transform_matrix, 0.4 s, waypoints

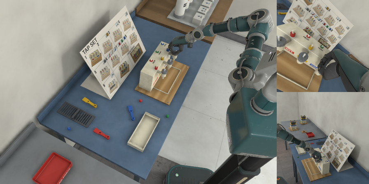R 292 -624 980, 1 1 -100, 94 -34 1, 0, tips 27 45 118, 24 54 123, 4 64 124, -10 42 56, -22 42 51. Base. Camera 469 509 2042, 1 -60 -80, -99 -11 7
matrix: 0.336 0.942 0.010 0.292 0.942 -0.336 0.013 -0.624 0.016 0.005 -1.000 0.980; gripper: 0.000; thumb: 0.027 0.045 0.118; index: 0.024 0.054 0.123; middle: 0.004 0.064 0.124; ring: -0.010 0.042 0.056; little: -0.022 0.042 0.051
base: 0.000 0.000 0.000

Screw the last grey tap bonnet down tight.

matrix: 0.351 0.936 0.000 0.287 0.936 -0.351 0.010 -0.631 0.010 -0.003 -1.000 0.979; gripper: 0.021; thumb: 0.014 0.026 0.123; index: 0.025 0.058 0.124; middle: 0.005 0.069 0.125; little: -0.021 0.042 0.051
